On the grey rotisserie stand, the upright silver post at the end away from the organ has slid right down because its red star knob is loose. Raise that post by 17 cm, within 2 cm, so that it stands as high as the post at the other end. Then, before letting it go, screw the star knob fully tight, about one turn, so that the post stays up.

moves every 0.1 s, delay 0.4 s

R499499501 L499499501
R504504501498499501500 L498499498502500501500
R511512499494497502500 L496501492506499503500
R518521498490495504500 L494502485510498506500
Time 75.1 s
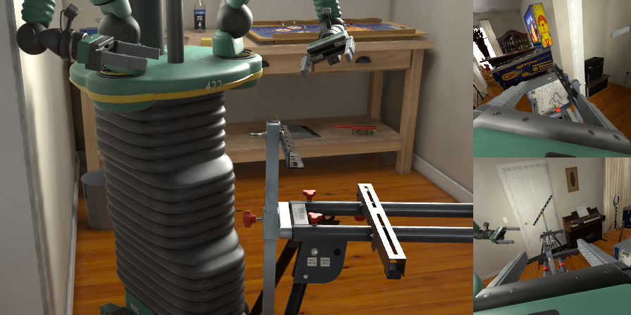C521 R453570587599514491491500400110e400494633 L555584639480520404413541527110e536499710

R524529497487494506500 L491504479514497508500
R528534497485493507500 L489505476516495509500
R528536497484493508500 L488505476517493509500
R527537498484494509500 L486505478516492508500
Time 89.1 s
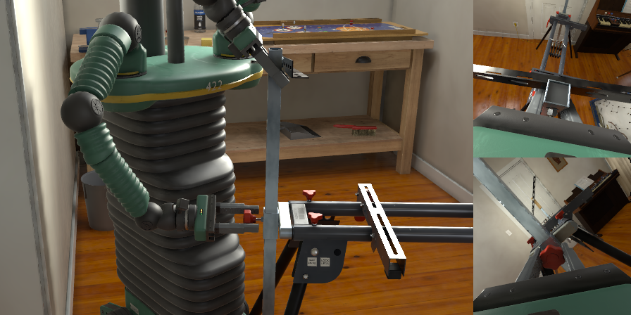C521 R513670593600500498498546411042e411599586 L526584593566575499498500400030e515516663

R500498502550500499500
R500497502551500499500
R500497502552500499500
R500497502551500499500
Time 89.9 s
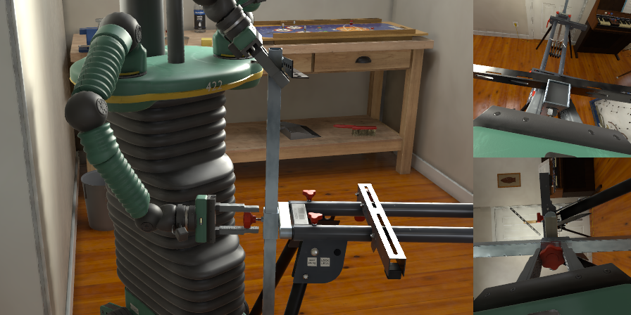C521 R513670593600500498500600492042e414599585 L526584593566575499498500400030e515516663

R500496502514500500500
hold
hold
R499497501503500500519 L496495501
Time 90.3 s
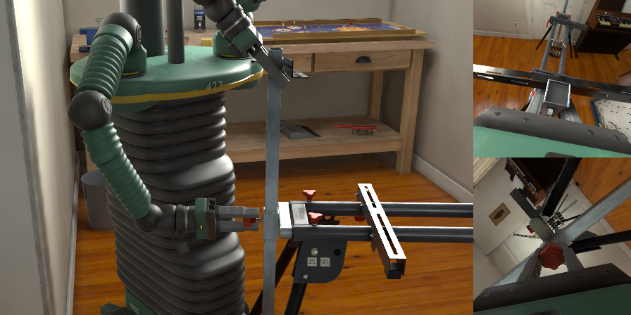C521 R513670593600500498501587549042e416598585 L526584593566575499498500400030e515516663

R499497501503500500537 L496503501500500499514
R498497501
R495497501 L495503502500499499513
R488498501 L489502504
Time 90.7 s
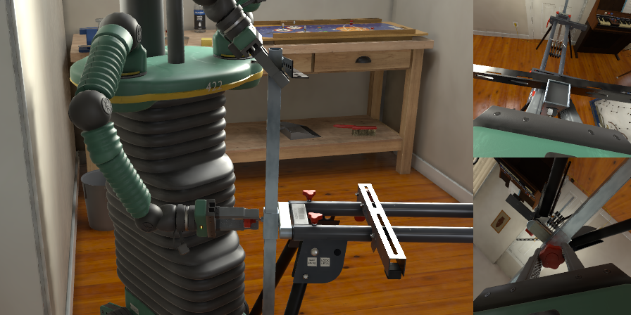C521 R513670593600500498501582557043e416598585 L526584593566575499498500400030e515516663

R483499502 L480505505500501500520
R476499502 L469508506500505501500
R470499503 L460511508500509503516
R467498503 L456513512500512505500
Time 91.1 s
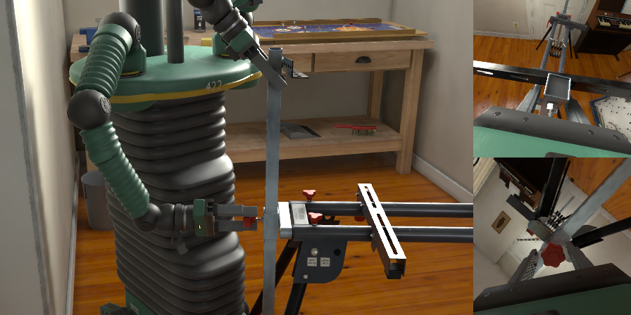C521 R511669593600499498502581558069e416598584 L524585593566575499499500400050e514517662

R468498502 L457514516501514505500e499496504
R473498502 L464514520502515505500
R478498502 L472513521502514506500
R485498502 L482509519501512505500
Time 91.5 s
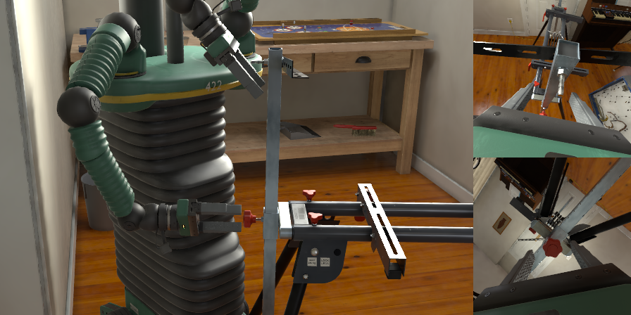C521 R500670593600500498501581559080e410596584 L510590595564576493490500401080e511516661

R490498502 L490505515501508504500
R495498501 L496502509501504502500
L499500504
hold
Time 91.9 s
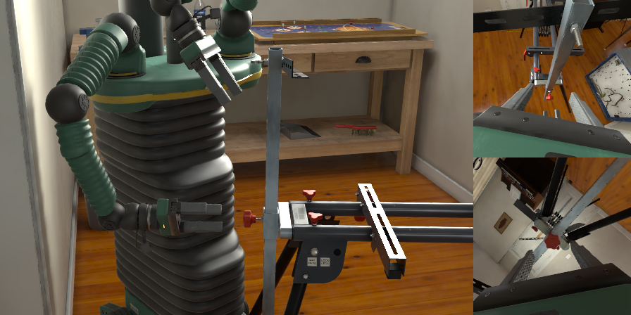C521 R489670593600500498501581559080e404594585 L496596602556581482469500405080e511513664

hold
hold
hold
hold
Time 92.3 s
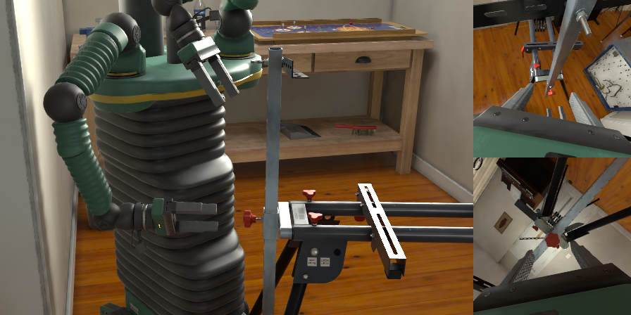C521 R487670593600500498501581559080e403594585 L494597605553582479464500407080e512511666

hold
hold
hold
hold
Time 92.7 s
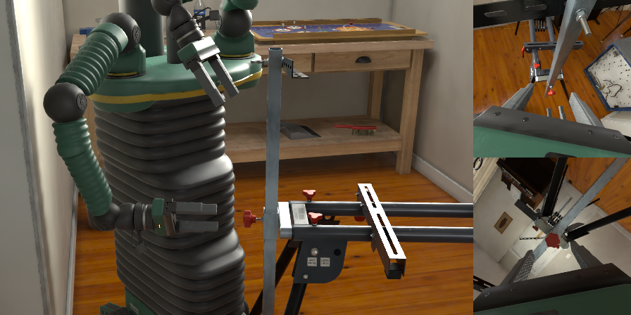C521 R487670593600500498502581559080e403594585 L494597605553582480464500407080e512511666

hold
hold
hold
hold
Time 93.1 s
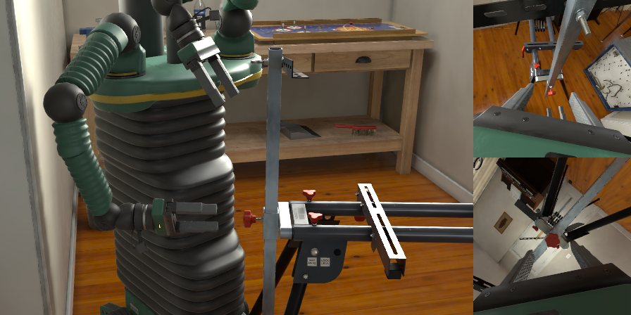C521 R487670593600500498502581559080e403594585 L494597605553582480464500407080e512511666

done
